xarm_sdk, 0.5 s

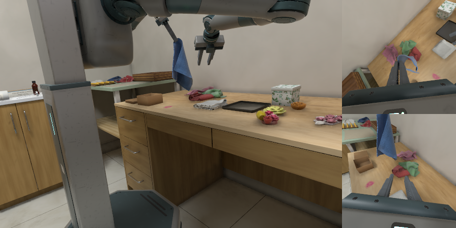R 543 -86 964, 45 67 -60, 81 -59 -5, 40. L 604 197 1117, 52 -11 -85, -54 -81 -23, 4. Base. Camera -282 -832 962, 60 77 -23, 77 -63 -9
right.set_servo_cartesian([543.4, -85.7, 963.7, -175.1, -53.3, 50.1])
right.set_gripper_position(265)
left.set_servo_cartesian([604.3, 197.3, 1116.7, -164.7, -28.7, -41.5])
left.set_gripper_position(28)
base.move(0.0, 0.0, 0.0)

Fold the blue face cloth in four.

right.set_servo_cartesian([538.5, -59.5, 976.7, -177.9, -60.9, 55.0])
left.set_servo_cartesian([584.2, 147.6, 1122.0, -167.8, -33.4, -27.9])
left.set_gripper_position(27)
